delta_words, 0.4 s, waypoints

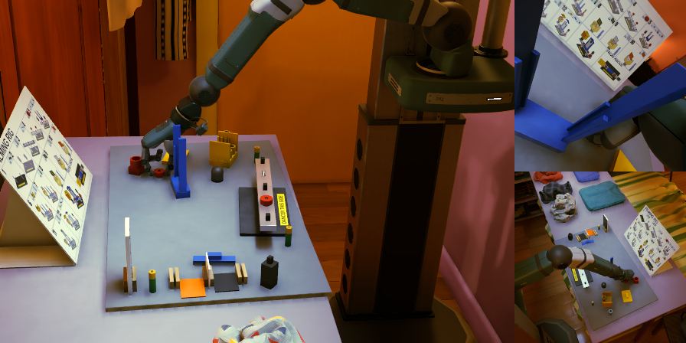R -215 857 1636, 0 100 0, -100 0 -9, 12, tips 15 27 124, 15 64 125, 6 43 69. Base. Camera 885, 2 46 89, 100 -4 0

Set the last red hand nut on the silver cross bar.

R up 27 close 12t500511497i501489497m500500497 B500500500
